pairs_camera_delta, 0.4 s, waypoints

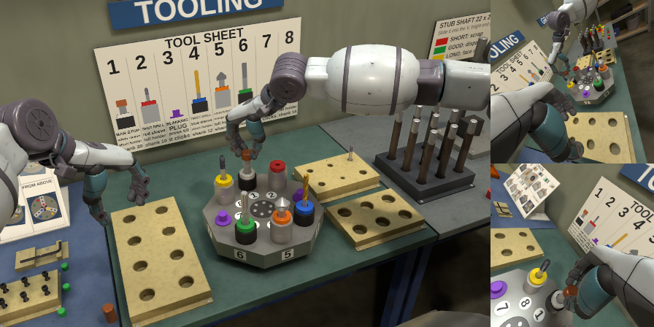R 5 -33 1070, 5 81 58, -78 -33 53, 19, tips 22 38 152, 34 78 154, 8 78 154. L -243 83 803, 3 82 57, -59 48 -65, 56, tips 21 -20 153, 34 -96 155, 9 -96 155. Base. Camera 766, -4 -82 -57

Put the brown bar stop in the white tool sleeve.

R: position x=+0 y=+16 z=+11 rotation rx=+0.1 ry=+0.0 rz=-0.1 grip=-15 thumb thumb_x=+2 thumb_y=+21 thumb_z=-7 index index_x=-2 index_y=-13 index_z=-4 middle middle_x=+0 middle_y=-10 middle_z=-4 | L: position x=+0 y=+0 z=+0 thumb thumb_x=+0 thumb_y=+0 thumb_z=+0 index index_x=+0 index_y=+0 index_z=+0 middle middle_x=+0 middle_y=-1 middle_z=+0 | base forward=+0 left=+0 turn_left=+0.0
